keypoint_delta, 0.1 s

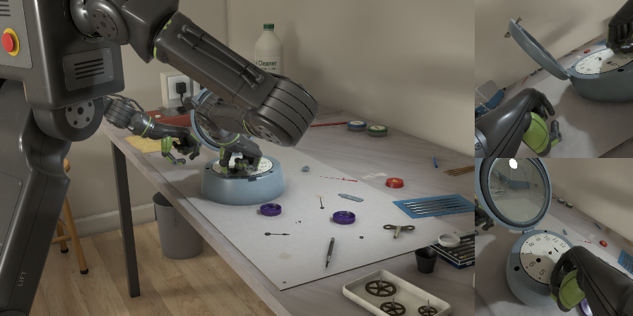R -29 496 1300, -19 96 19, 74 1 68, 0, tips 18 40 106, 19 52 108, 6 43 71, -9 40 63, -21 39 58. L -151 529 1493, 36 93 -8, -88 31 -37, 3, tips 17 -34 107, 18 -60 107, 6 -43 74, -10 -40 66, -21 -39 59. Base. Camera 554, -1 33 94, 100 4 0

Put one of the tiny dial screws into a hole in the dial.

R491496508514505488516504487t500495500i499506500m500500501r500500501l500500501 L500500500496501498504498501t500500500i500500500m500500499r500500500l500500500 B500500500
